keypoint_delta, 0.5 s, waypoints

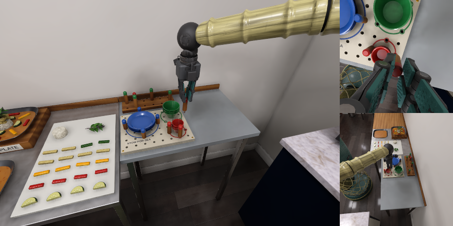R 67 365 568, 0 100 1, 97 0 24, 15. Base. Head -4 39. Camera 549, 0 63 78, 100 0 0

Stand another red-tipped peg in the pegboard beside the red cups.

R510583482515500501485501494 B500500500
